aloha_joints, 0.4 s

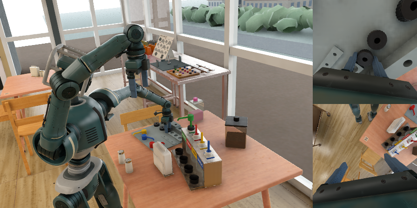R joints 154 7 -125 52 -27 115 -141, 406 -94 1466, 0 0 -100, 0 100 0, 110. L joints 58 84 -106 50 124 -52 -56, 251 718 841, 0 -1 -100, 18 98 -1, 44. Torso joints 481. Base. Camera 788 -996 1804, -31 87 -38, 95 30 -8
[1.004, 1.469, -1.857, 0.880, 2.163, -0.914, -0.972, 0.40, 2.696, 0.124, -2.184, 0.909, -0.479, 2.011, -2.467, 1.00, 0.481, 0.000, 0.000, 0.000]

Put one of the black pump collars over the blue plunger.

[1.037, 1.505, -1.838, 0.922, 2.107, -0.941, -0.941, 0.37, 2.697, 0.125, -2.184, 0.911, -0.479, 2.010, -2.467, 1.00, 0.481, 0.000, 0.000, 0.000]
